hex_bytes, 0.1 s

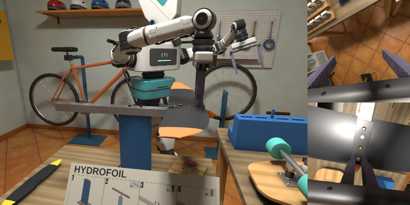R 155 171 618, 0 100 0, 11 0 99, 16. L 562 105 1112, 26 94 -23, -88 33 35, 128. Base. Camera 588, 0 27 96, 100 -1 0

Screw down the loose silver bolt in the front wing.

8037FF80680080952AD26800800800800800800000800800800
